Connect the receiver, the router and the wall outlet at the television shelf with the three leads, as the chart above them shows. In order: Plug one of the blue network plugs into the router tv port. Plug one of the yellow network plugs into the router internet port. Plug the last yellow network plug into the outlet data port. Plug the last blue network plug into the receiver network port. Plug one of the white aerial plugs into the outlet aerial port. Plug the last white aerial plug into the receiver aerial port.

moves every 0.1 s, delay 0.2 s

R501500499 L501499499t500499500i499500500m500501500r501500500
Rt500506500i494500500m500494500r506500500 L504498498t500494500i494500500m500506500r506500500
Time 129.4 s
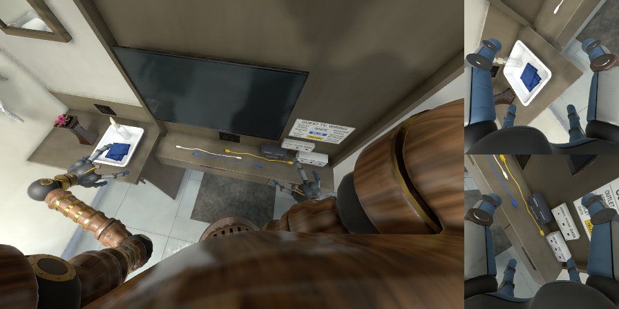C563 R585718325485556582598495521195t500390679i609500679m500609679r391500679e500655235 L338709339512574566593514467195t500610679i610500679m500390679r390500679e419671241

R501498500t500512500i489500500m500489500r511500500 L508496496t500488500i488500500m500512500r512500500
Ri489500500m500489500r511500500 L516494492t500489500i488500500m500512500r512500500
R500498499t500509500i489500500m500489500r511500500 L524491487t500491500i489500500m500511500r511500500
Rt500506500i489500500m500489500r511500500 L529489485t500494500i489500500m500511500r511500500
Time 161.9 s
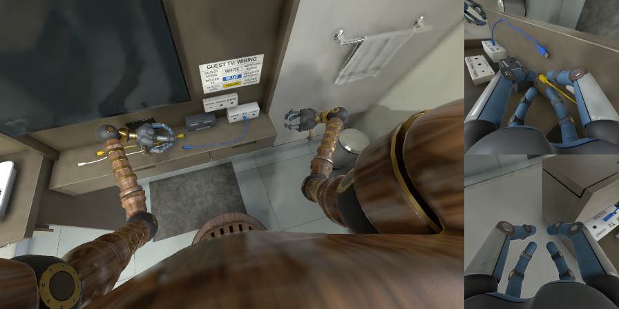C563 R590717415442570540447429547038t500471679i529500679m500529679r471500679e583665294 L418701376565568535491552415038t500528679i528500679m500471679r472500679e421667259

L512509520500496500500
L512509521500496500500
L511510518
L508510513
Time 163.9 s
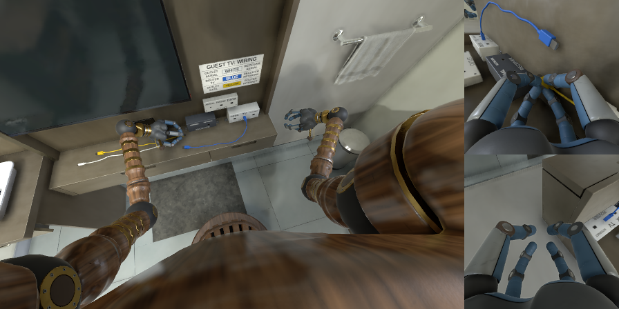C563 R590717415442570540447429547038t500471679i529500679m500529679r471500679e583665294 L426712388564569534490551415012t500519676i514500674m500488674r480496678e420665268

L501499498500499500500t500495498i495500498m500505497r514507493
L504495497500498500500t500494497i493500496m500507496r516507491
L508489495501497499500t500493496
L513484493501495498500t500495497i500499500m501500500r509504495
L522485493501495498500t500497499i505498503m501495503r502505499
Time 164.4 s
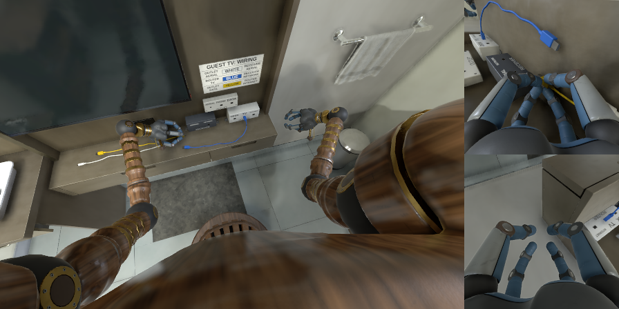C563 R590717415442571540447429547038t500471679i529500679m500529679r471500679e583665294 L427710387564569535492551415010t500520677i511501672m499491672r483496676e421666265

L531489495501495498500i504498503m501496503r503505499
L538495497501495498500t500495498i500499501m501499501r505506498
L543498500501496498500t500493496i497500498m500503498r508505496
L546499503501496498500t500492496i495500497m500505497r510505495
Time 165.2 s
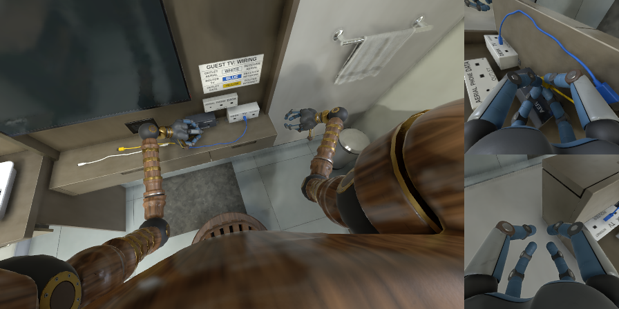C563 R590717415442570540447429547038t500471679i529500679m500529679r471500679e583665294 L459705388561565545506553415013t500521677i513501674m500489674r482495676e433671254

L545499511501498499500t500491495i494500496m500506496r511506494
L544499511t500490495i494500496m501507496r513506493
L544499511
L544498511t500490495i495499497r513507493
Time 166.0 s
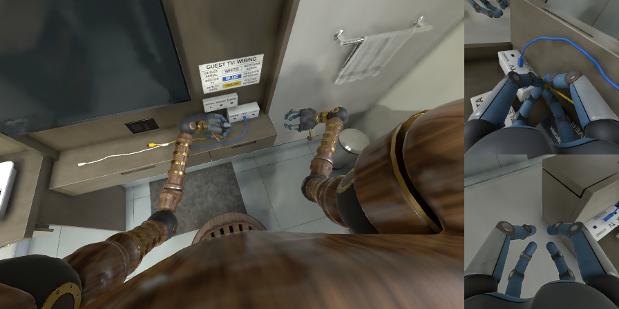C563 R590717415442571540447429547038t500471679i529500679m500529679r471500679e583665294 L499704399561563548511553416008t500519677i510502672m499491672r483494676e439668264

L541491511
L535492509501496500500
L529493507500493500500r513509493
L519496504500489500500
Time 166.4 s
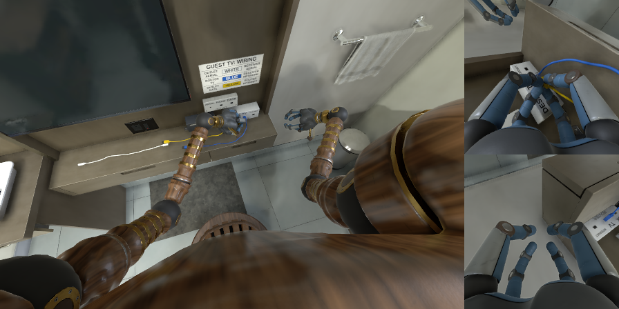C563 R590717415442571540447429547038t500471679i529500679m500529679r471500679e583665294 L518701404560564549512553416008t500519677i510502672m499491672r483494676e442665272

L511497503500485500500
L507498502499483500500
L506499502499482501500
L506499500500482501500
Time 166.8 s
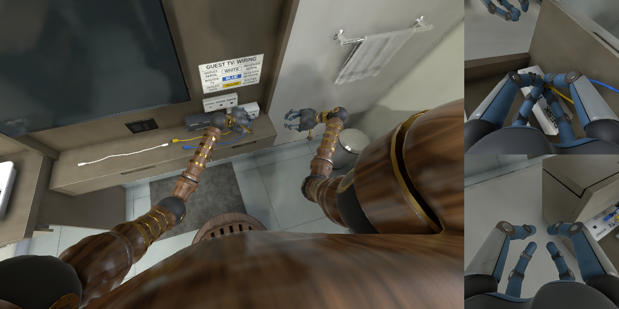C563 R590717415442570540447429547038t500471679i529500679m500529679r471500679e583665294 L525700407550564558527552419008t500519677i510502672m499492672r483494676e447665271

L506499500500482501500
L506499500499481501500
L507499499499481501500
L507501499500482501500r513510494
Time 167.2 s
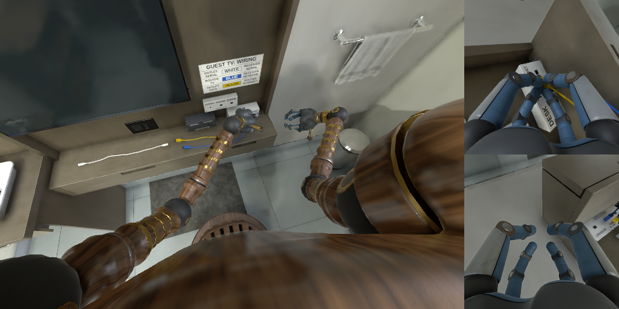C563 R590717415442570540447429547038t500471679i529500679m500529679r471500679e583665294 L528700408531566568548551429008t500519677i510502672m499492672r483494676e453664271

L507502499500482501500
L507503499499482501500
L507504500499482501500
L507505500499482501500t500491495r513506492
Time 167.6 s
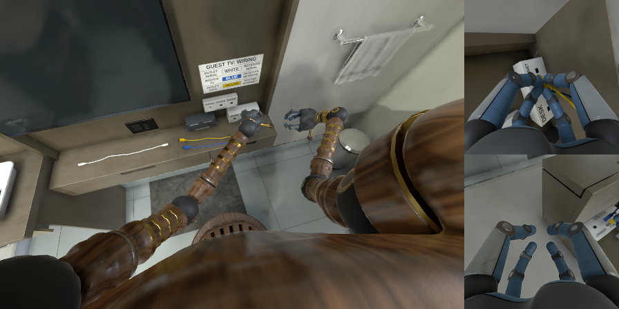C563 R590717415442571540447429547038t500471679i529500679m500529679r471500679e583665294 L530701409511567574565551444008t500519677i510502672m499492672r483494677e461661274

L507504500499482501500
L507504502499482501500
L508504504499483500500
L507503506499485500500
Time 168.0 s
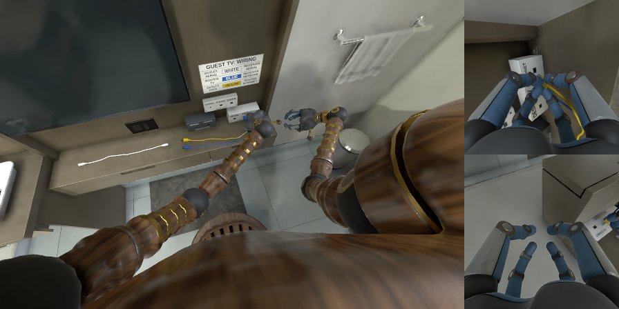C563 R590717415442571540447429547038t500471679i529500679m500529679r471500679e582665294 L533703409490568573577552463008t500519677i510503672m499492672r484494677e471655281

L506503507499487501500
L505501506499491500500
L503499504500495500500
L500499501500498500500t500493496i497497499m501502499r510507494
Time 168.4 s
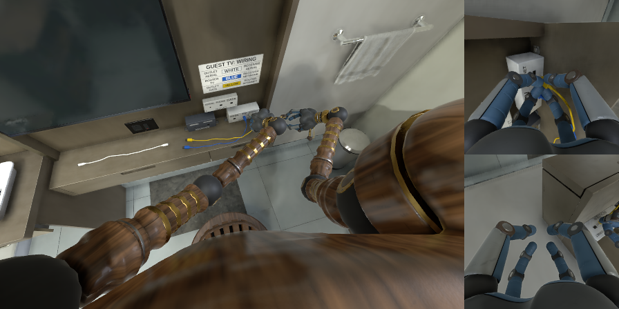C563 R590717415442571540447429547038t500471679i529500679m500529679r471500679e582665293 L536706413473568568583552481008t500519677i510503672m499492672r484494676e483644290

Lt500495498i500497501m501499501r508507496
L500499499
Lt500498499i503498502m501496502r504506498
hold
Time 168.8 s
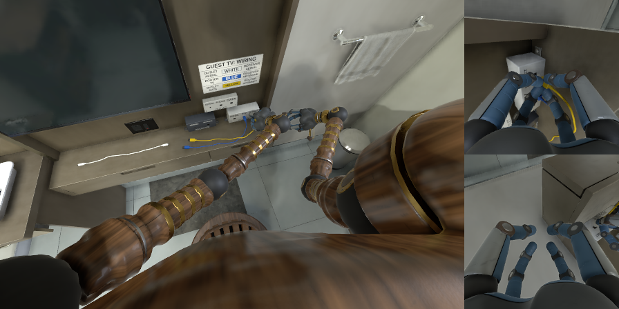C563 R590717415442570540447429547038t500471679i529500679m500529679r471500679e582665293 L536706413472568567584552482010t500520678i512501674m500490674r483494677e484643291

Lr504506498
hold
hold
hold
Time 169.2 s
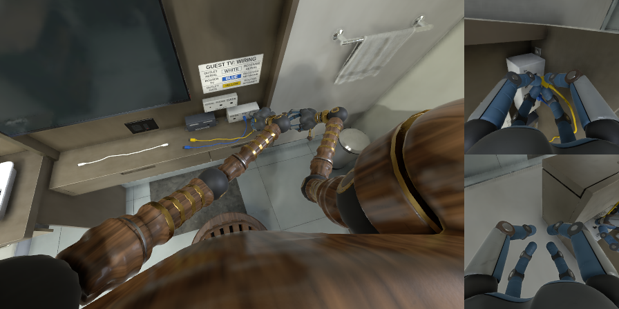C563 R590717415442570540447429547038t500471679i529500679m500529679r471500679e582665293 L536706413472568567584552482014t500521678i514500675m500487675r483495677e484642291

L497498499501500493500
L496497499502500486500
L494496500502500484500t500495498m500501500r505505498
L495496501502500485500t500496498m499500500r504505498
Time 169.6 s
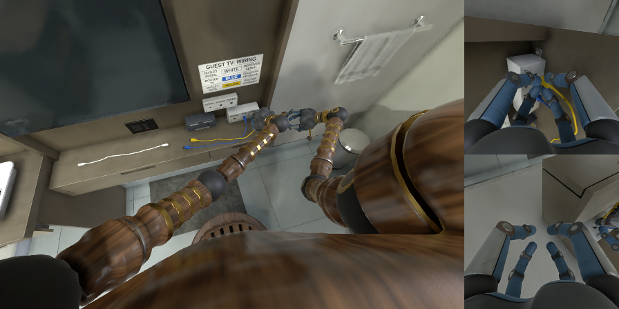C563 R590717415442570540447429547038t500471679i529500679m500529679r471500679e582665293 L536705413481571568590540483014t500521678i514500675m500487675r483495677e480647288

L496498501502500491500
L497499502501500497500
L498499501
L497498500
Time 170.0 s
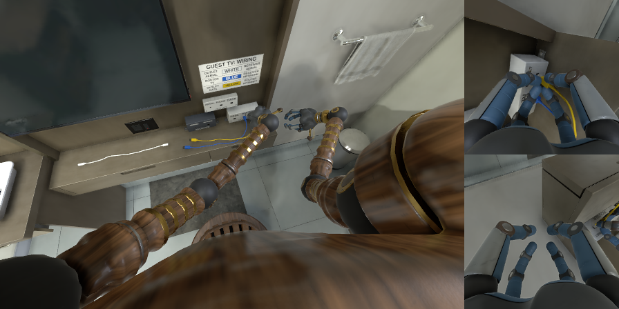C563 R590717415442570540447429547038t500471679i529500679m500529679r471500679e583665294 L535705415489571569594530484014t500521678i514500675m500487675r483495677e475651285

L497499499500499500500
L498499499500498500500
L500499501500495500500
L502499502500493500500
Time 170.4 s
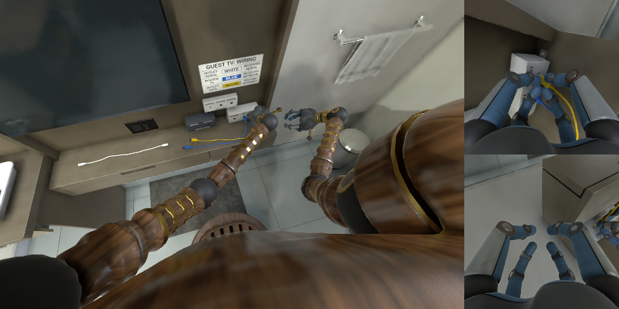C563 R590717415442570540447429547038t500471679i529500679m500529679r471500679e582665294 L534705415488571569594530485015t500521678i514500675m500487675r483495677e475651286

L502498501500495500500
L500498500t500495498m500501500r505505498
Lt500494497i498500498m500503498r507505496
Lt500493496i496500497m500504497r509505495
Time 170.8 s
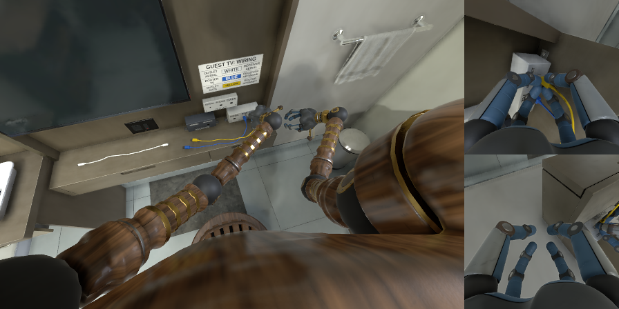C563 R590717415442570540447429547038t500471679i529500679m500529679r471500679e582665294 L535705415483571568595530491014t500521678i514500675m500487675r483495677e478648288

L499499499501499500500t500489494i491500494m500509494r514505492
L500500499503498501500t500480488i480500487m500520486r526505483
L500500499504498501500t500471480i469499475m500532474r539506469
L500500500504498501500t500475483i474497480m501526479r535507473
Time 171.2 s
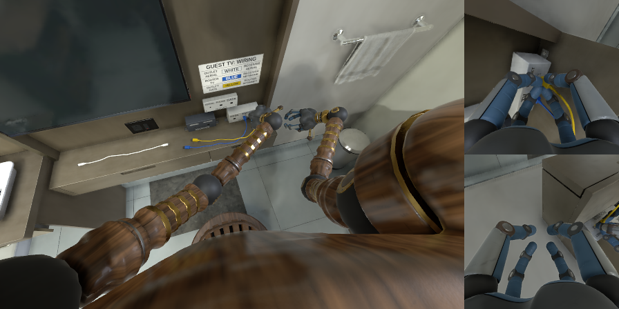C563 R590717415442570540447429547038t500471679i529500679m500529679r471500679e582665294 L535705415482570569595531493007t500519677i509503672m499492672r484493676e479648288

L500501501504498501500t500478486i482496486m501523483r530508478
L499500502504499501500t500475484i479496484m500527480r533508475
L498500504503499501500t500472481i476496480m500530476r536508471
hold
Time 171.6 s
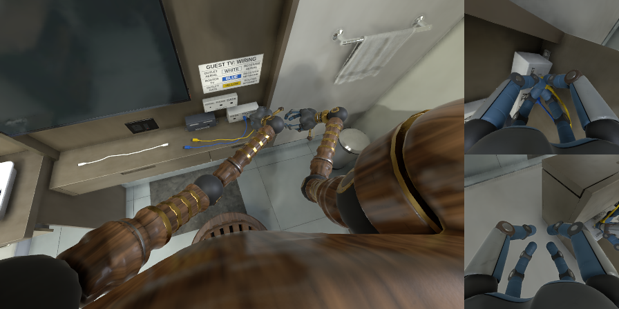C563 R590717415442570540447429547038t500471679i529500679m500529679r471500679e582665294 L535705416479566572595533497007t500518676i505504669m500492672r486492675e480648288

L498499502501500500500m500530475r537509470
hold
L499499501
hold
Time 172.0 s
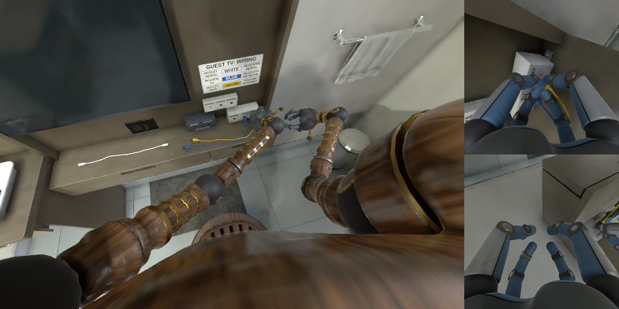C563 R590717415442570540447429547038t500471679i529500679m500529679r471500679e582665294 L535705416478565573594533499007t500518676i505504669m500492672r486492675e480647288

L500500502502497501500
L500500503504494501500
L499500505
L498500506
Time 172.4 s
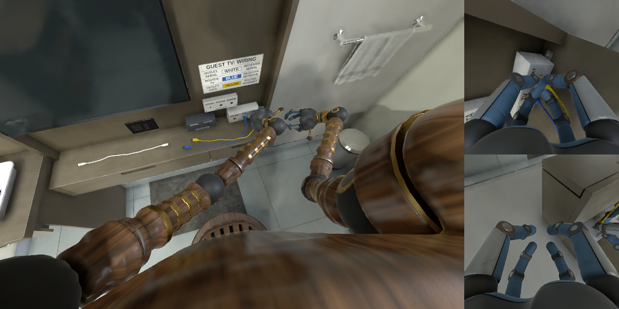C563 R590717415442570540447429547038t500471679i529500679m500529679r471500679e582665294 L535705417475562574594534504007t500518676i504504669m500492672r486492675e482645289

L497499507
L496500508
L496500509501500500500
L496500510
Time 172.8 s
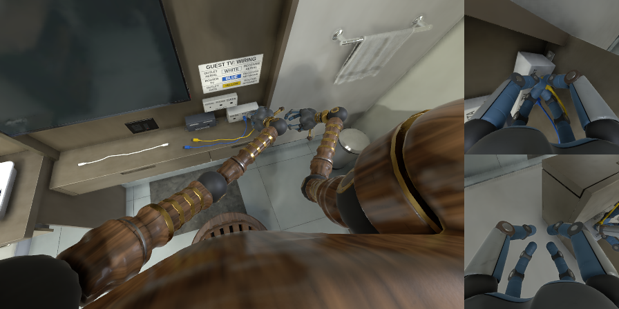C563 R590717416442570540447429547038t500471679i529500679m500529679r471500679e582665295 L535705418474562574594534505007t500518676i504504669m500492672r486492675e483644290

hold
hold
hold
L498499502t500476483i480496484m500526479r533505474
L500499498500500500500t500489493i497496497m500509493r516504489
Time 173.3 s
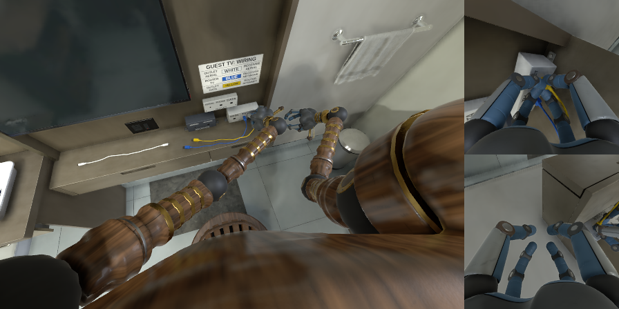C563 R590717416442570540447429547038t500471679i529500679m500529679r471500679e582665294 L535705419474562574594534505007t500518676i504504669m500492672r486492675e483644291

L500499497t500505500i517496507m500488504r494504500
Lt500511503i524496510m499480507r485505504
L499498497t500512503r483506504
L500498496t500510503i516498506m499488504r483506505
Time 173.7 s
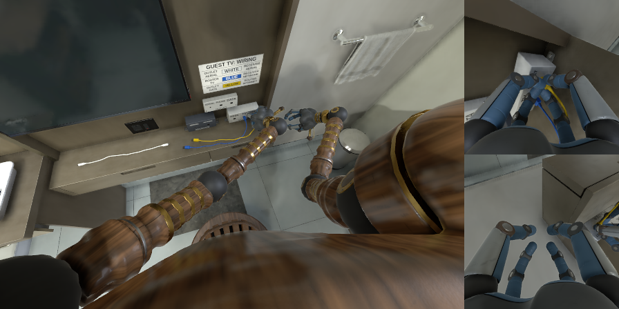C563 R590717415442571540447429547038t500471679i529500679m500529679r471500679e582665293 L535705417474562574594534505013t500520676i510503671m501487673r484491675e483644289

L500496497t500503500i515498505r490508502
L501495496t500499500i515498505r498505501
L501492495i514498505r502503500
L500487492500501500500i513499505r503501500
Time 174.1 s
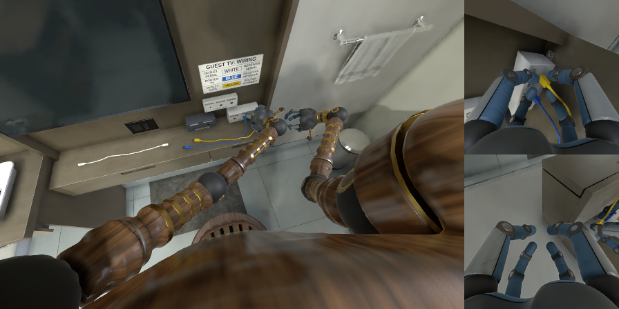C563 R590717415442570540447429547038t500471679i529500679m500529679r471500679e582665294 L535705416474562574594534505039t500530679i523501676m500472679r467500679e483645288

L499481488500503500500i511499504r503500499
L496478485500506501500t500497500i500500501m500503500r504499499
L487480482500510502500t500496498i491500496m500505498r506498497
R499498498 L475485480500512503500t500486493i474500488m500520490r520499490
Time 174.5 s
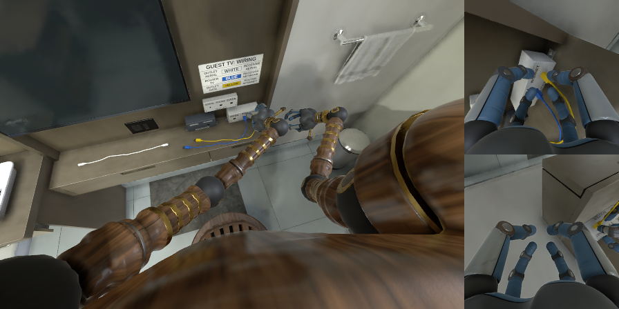C563 R590717415442570540447429547038t500471679i529500679m500529679r471500679e582665293 L535699412476562575594534501038t500529679i536499681m500472679r470502679e478651283

R494495497 L463492480500513503500t500499500i493500498m500501500r502499500
R489491496499500500500 L454498481500514503500t500493497i487500494m500511495r510500495
R480485494497499500500 L450501481501514503500t500507504i508500505m500490505r492500505
R471479492496499500500 L449502482501514503500i505500503
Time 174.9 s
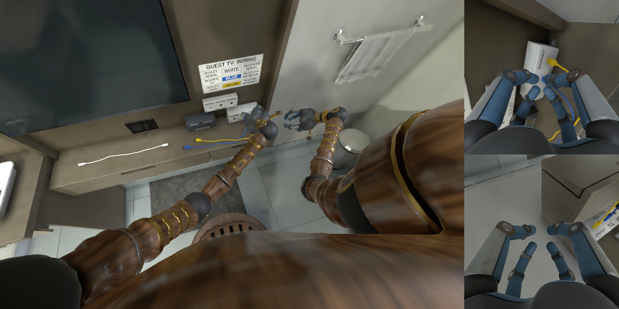C563 R588716414442571540448429548038t500471679i529500679m500529679r471500679e581666293 L524693404489562578591538483019t500521676i520500675m500482675r481500675e462664268

R463475490496500501500 L448502482500514503500t500506503
R459473488495500501500 L448501482500515503500m500496502r496500502
R457472488495499501500 L449501482500515503500
R456473488495499502500 L449501482500514503500
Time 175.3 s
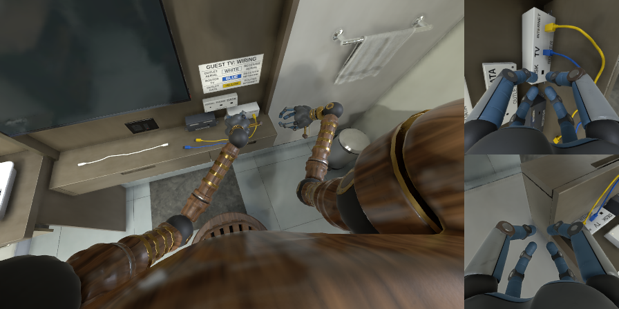C563 R575707411441573536448432552038t500471679i529500679m500529679r471500679e576668289 L502694396503562578583541464031t500526679i525500678m500475678r476500678e448671250

R455479488495499502500 L449501482500515503500
R454485487495499502500 L449500483500515503500
R451491487495499502500 L449500483500515503500
R450496486495499502500 L449500483500515503500
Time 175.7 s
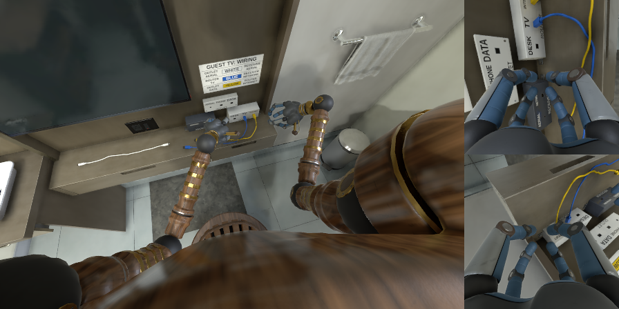C563 R553696405440574529449436557038t500471679i529500679m500529679r471500679e570670287 L478695388520563575569545443032t500526679i525500678m500474679r474500679e442674235

R449499486495499501500 L449501483500516503500
R449499486495500501500 L449500483500516503500
R449499485495500502500 L449500483499515503500
R450499485495499502500 L450500483499515503500
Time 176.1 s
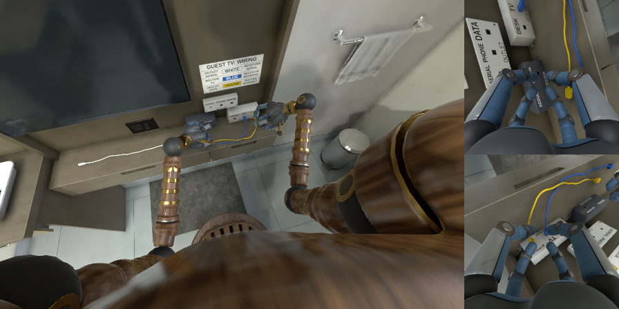C563 R533695400439576523449440561038t500471679i529500679m500529679r471500679e564671283 L459695381533563570554548431032t500526679i525500678m500474679r474500679e439674230

R450499486495499501500 L450501483499516503500
R450499486495499501500 L450501483499516503500
R449500485495500502500 L450501484499515503500
R450501486495500502500 L450503483498514503500
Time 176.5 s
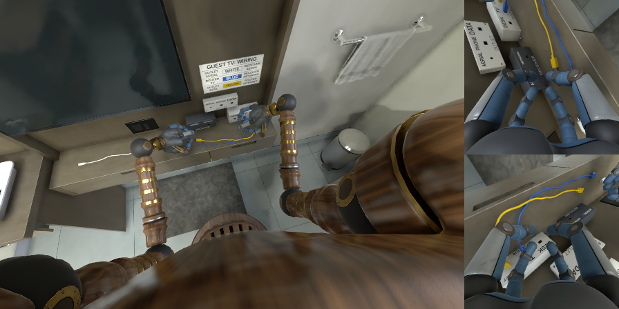C563 R511695393437576517450444566038t500471679i529500679m500529679r471500679e561671282 L437695373546565561534550421032t500526679i525500678m500474679r474500679e437674236

R450502486495499501500 L450505483498514503500
R451503486496499501500 L451506484499513503500
R451506485496500501500 L451506484499513502500
R452507486496500502500 L452506484498513503500
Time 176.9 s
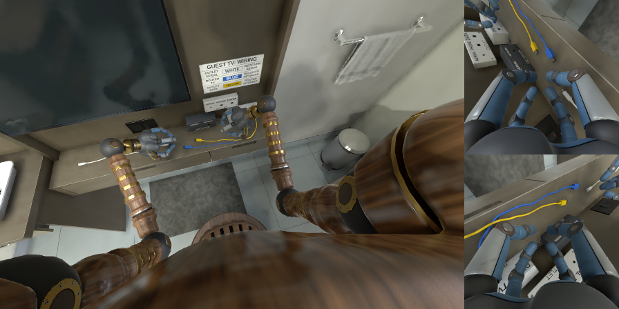C563 R488696387436576510450449570038t500471679i529500679m500529679r471500679e557671283 L416697366555567550514551415032t500526679i525500678m500474679r474500679e432672247

R457506487496500502500e498498509 L457505486498511503500
R464505489497500501500 L464505488498510502500
R475502493498500501500 L474503491498507502500
R485501495 L485501494499504502500
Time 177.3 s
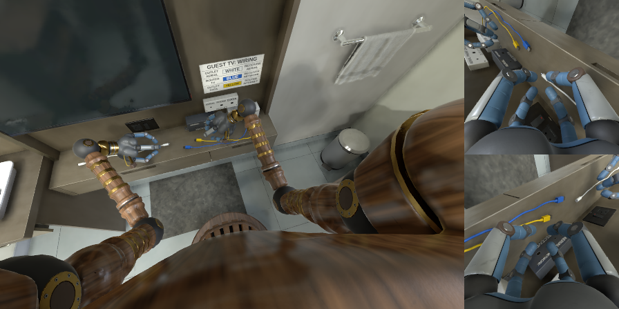C563 R468700381435576505451453573038t500471679i529500679m500529679r471500679e556671286 L396699359561569539498551414032t500526679i525500678m500474679r474500679e424668258

R494500497 L494500497
hold
L501499500499500501500
hold
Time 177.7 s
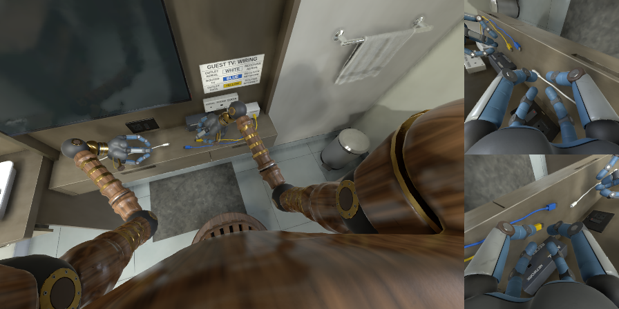C563 R462700379435576504451454574038t500471679i529500679m500529679r471500679e555670286 L390700356562570535492551414032t500526679i525500678m500474679r474500679e421667261

hold
L501499499
R502499500 L502499499
hold
L502499500
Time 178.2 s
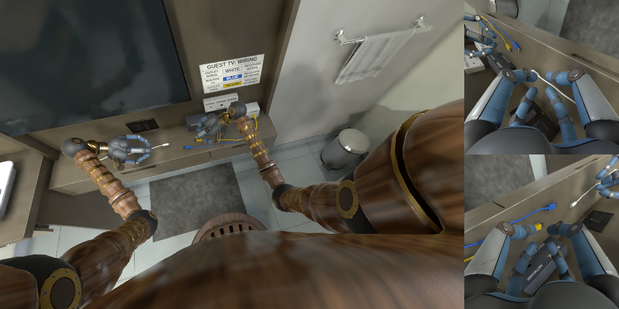C563 R462700380435576504451454574038t500471679i529500679m500529679r471500679e555670286 L390700356562571535492550414032t500526679i525500678m500474679r474500679e421667261

hold
hold
hold
R498502500
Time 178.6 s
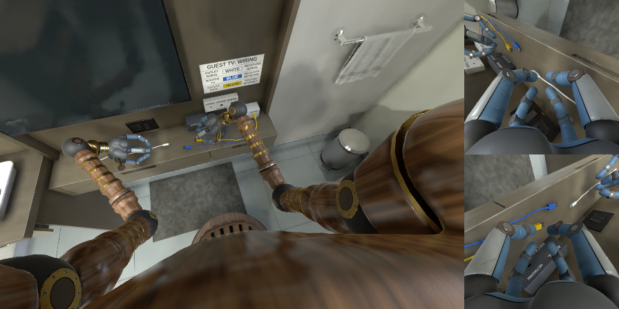C563 R462700380435576504451454574038t500471679i529500679m500529679r471500679e555670286 L390700357562571535492550414032t500526679i525500678m500474679r474500679e421667261

R495505500500499500500
R491508501
R487511502500498500500
R487513501
R490513501500499500500 L501499499
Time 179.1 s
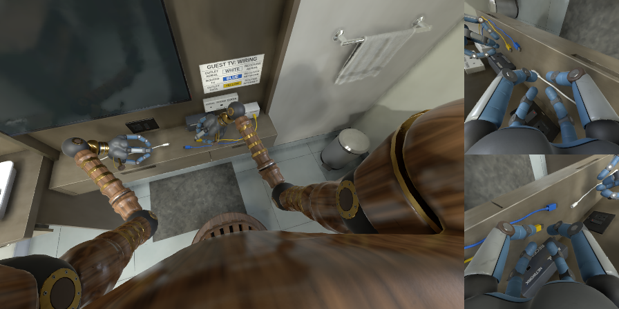C563 R459703380435576503450454573038t500471679i529500679m500529679r471500679e555670289 L390700357562571535492550414032t500526679i525500678m500474679r474500679e421667261

R494510500
R496508499
R498505499
R499503499t500504500i497500500m500497500r503500500
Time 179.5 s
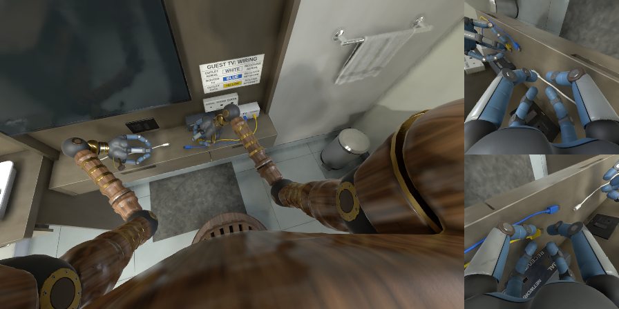C563 R455709381435576502448454572038t500471679i529500679m500529679r471500679e554669291 L390700356562571535492550414032t500526679i525500678m500474679r474500679e421667260

R500503499t500505500i495500500m500495500r505500500
R501504499t500505500i495500500m500495500r505500500
R501504500t500504500i494500500m500494500r505500500
R501505500t500498501i494500500m500494500r500499500
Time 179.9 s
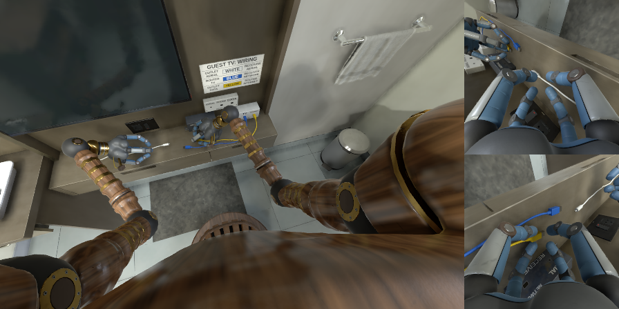C563 R454711381435576502448454572029t500477678i526500679m500526679r475500679e554669291 L390700357562571535492550414032t500526679i525500678m500474679r474500679e421667261

Rt500500499i496500498m500496498r503498498
Rt500502498i494500495m500494495r507497496
Rt500503499i493500495m500493495r509496496
R500502499t500503499
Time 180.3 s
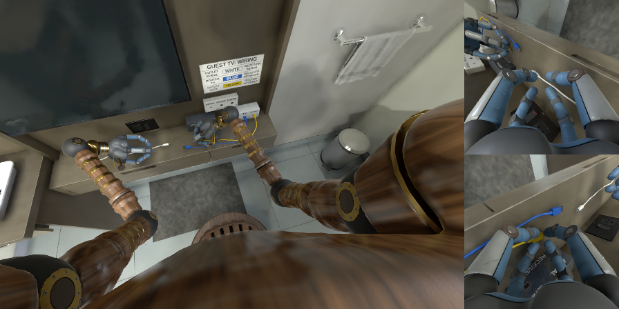C563 R454711381435576502449454572020t500480677i520500678m500520678r478503678e554669291 L390700357562571535492550414032t500526679i525500678m500474679r474500679e421667261

hold
hold
R501498499500501501500t500503499i498500499m500498499r510494495
R503494500500502501500t500506497i494500496m500494496r514494492
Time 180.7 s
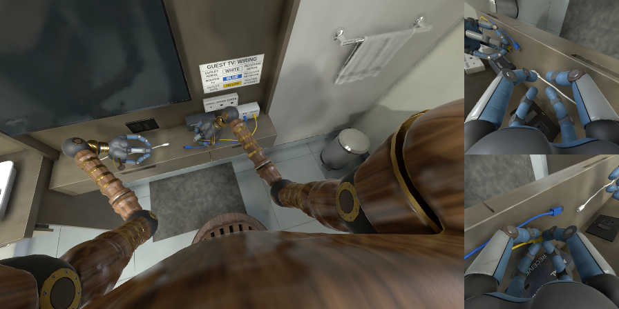C563 R454712381435576502449454572013t500481676i514500674m500514674r479504677e554669291 L390700357562571535492550414032t500526679i525500678m500474679r474500679e421667261

R506487501500504500500t500505498i496500498m500496498r512494494
R510481502500507500500t500503499i502500501m500502501r506494497
R515479505500510500500t500502499i505501503m501505503r503493499
R520480508500513500500
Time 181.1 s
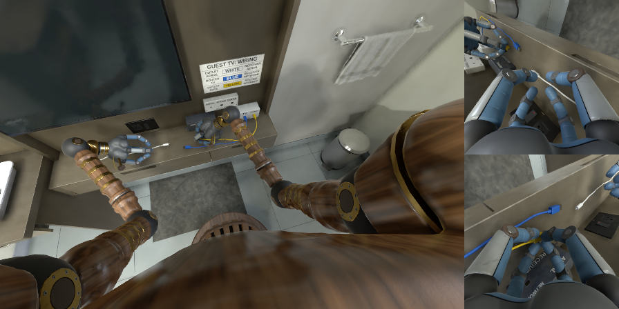C563 R456707382435576506454454576012t500480677i511499673m499511673r480504677e554670288 L390700356562571535492550414032t500526679i525500678m500474679r474500679e421667260

R524481511499516500500
R526483513499517499500t500505498i499500500m500499500r506494497
R526483514499517499500t500506497i497500498m500497498r508494496
R526484514500518500500t500507496i495500497m500495497r510495495
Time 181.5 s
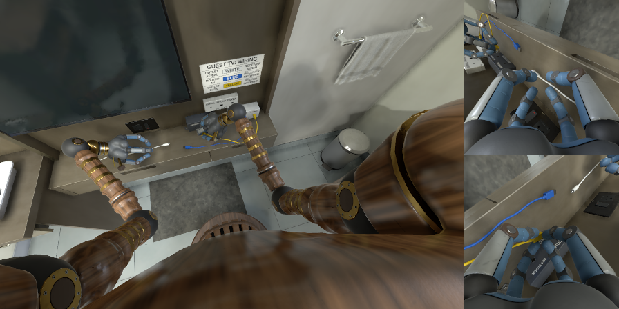C563 R465699386437576518469455584017t500479678i516500675m500515675r479502678e555671282 L390700357562571535492550414032t500526679i525500678m500474679r474500679e421667261

R526484514500518500500t500508496i495500497m500495497r512494494
R526484513499518499500t500509495i495500497m500495497r513494493
R526484513499518499500t500509495i495500497m500495497r514493492
R526484514500518499500
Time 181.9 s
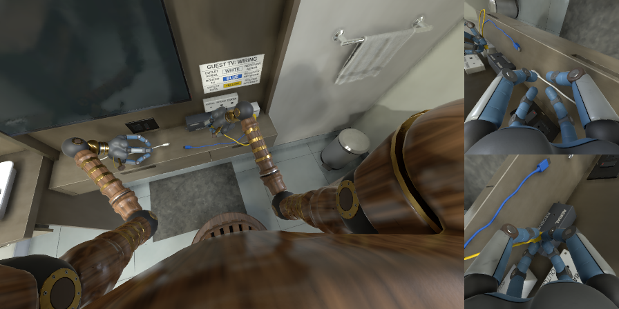C563 R477692393445577533493456589012t500480677i512499673m499512673r479502677e555672279 L390700357562571535492550414032t500526679i525500678m500474679r474500679e421667261

R525483514500517499500r513492493
R525484514500517500500
R525484514500518500500
R525484514499518499500
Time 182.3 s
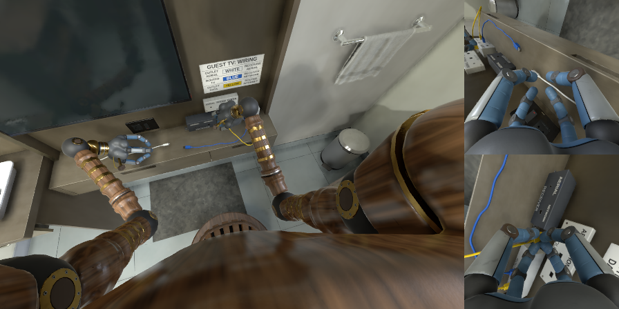C563 R490684401458577547520457588009t500481677i510498672m498510672r480503677e555672279 L390700357562571535492550414032t500526679i525500678m500474679r474500679e421667261

R524485514499518499500
R521488514500517499500
R516492513500515499500
R512496512500513500500
